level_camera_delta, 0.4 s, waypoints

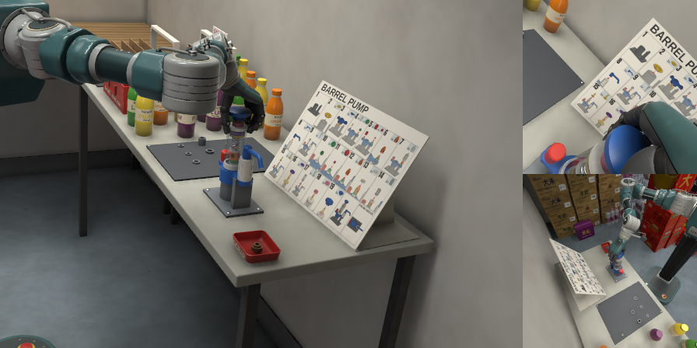R 3 569 1549, -1 100 0, 76 1 65, 40, tips 16 20 124, 21 75 125, 4 74 125, -12 67 121, -28 68 110. Base. Camera 763, 4 40 91, 99 -11 0

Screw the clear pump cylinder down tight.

R502502501498590499485t503533489i499479495m501486496r500500500l500500500 B500500500
